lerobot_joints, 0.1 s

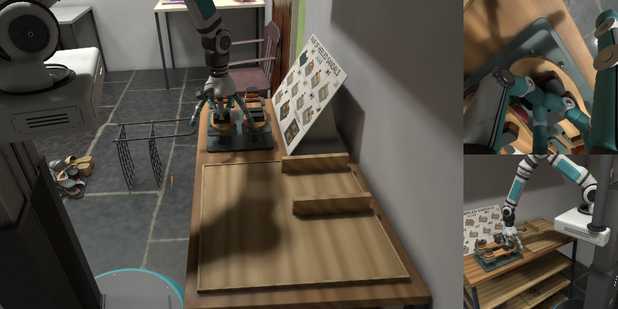R joints -30 46 109 0 25 -48, 487 243 895, 0 0 -100, 21 98 0, 0, tips 0 -6 128, 94 -30 143, 7 4 128, -6 6 129, -94 -31 143. Torso joints 814. Base. Camera 297 -762 1442, 17 81 -56, 97 -24 -4
{"j1.pos": -29.6, "j2.pos": 46.3, "j3.pos": 108.7, "j4.pos": -0.2, "j5.pos": 24.8, "j6.pos": -48.0, "grip.pos": 0, "thumb_x.pos": 0.0, "thumb_y.pos": -6.5, "thumb_z.pos": 128.4, "index_x.pos": 94.1, "index_y.pos": -30.3, "index_z.pos": 143.4, "middle_x.pos": 6.8, "middle_y.pos": 4.1, "middle_z.pos": 128.2, "ring_x.pos": -5.9, "ring_y.pos": 6.4, "ring_z.pos": 128.8, "little_x.pos": -93.9, "little_y.pos": -30.5, "little_z.pos": 143.5, "t1.pos": 814.5, "forward.pos": 0.0, "left.pos": 0.0, "turn_left.pos": 0.0}

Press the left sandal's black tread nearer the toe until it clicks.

{"j1.pos": -29.5, "j2.pos": 43.9, "j3.pos": 109.7, "j4.pos": -0.2, "j5.pos": 26.3, "j6.pos": -48.0, "grip.pos": 0, "thumb_x.pos": 0.0, "thumb_y.pos": -8.4, "thumb_z.pos": 129.8, "index_x.pos": 103.2, "index_y.pos": -33.3, "index_z.pos": 136.4, "middle_x.pos": 5.3, "middle_y.pos": 7.2, "middle_z.pos": 130.2, "ring_x.pos": -4.9, "ring_y.pos": 7.4, "ring_z.pos": 130.2, "little_x.pos": -103.0, "little_y.pos": -33.4, "little_z.pos": 136.2, "t1.pos": 814.8, "forward.pos": 0.1, "left.pos": 0.0, "turn_left.pos": 0.0}
